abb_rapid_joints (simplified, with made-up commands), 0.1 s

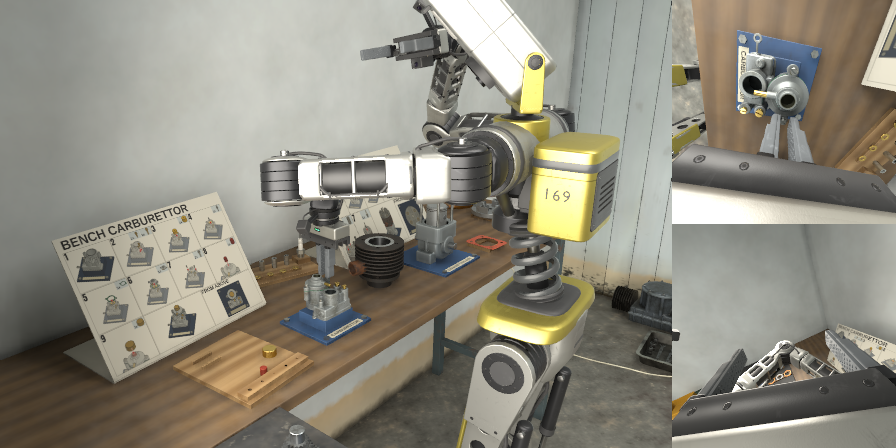R joints 82 11 -31 128 -113 71 44, 294 82 1421, 27 96 -7, 95 -27 -15, 110. L joints 87 34 -105 102 -96 75 151, 426 122 933, 0 0 -100, 99 -13 0, 12. Torso joints 484. Base. Camera -371 1106 1482, 58 -75 -33, -79 -61 -2
T_ROB_R: MoveAbsJ [82.0,10.7,-30.6,127.8,-112.5,71.3,44.1], v10, fine, tool0;
T_ROB_R: g_MoveTo 110.0;
T_ROB_L: MoveAbsJ [87.2,34.2,-104.6,101.9,-96.0,74.5,151.1], v10, fine, tool0;
T_ROB_L: g_MoveTo 12.1;
Set_torso [484.1];
Set_base [0.0,0.0,0.0];

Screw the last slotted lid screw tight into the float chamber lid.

T_ROB_L: MoveAbsJ [86.4,34.2,-104.1,101.7,-96.7,74.7,162.6], v40, fine, tool0;
Set_base [0.1,-0.1,0.0];
